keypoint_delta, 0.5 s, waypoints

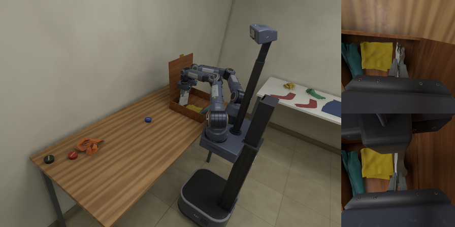R 250 856 1695, -15 97 -21, -82 0 57, 4. L 195 858 1618, 1 100 1, -82 0 57, 5. Base. Camera 1006, 6 55 83, 99 -11 0

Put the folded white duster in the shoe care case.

R592574437472501518466492522 L591573436465492523472501518 B500500500
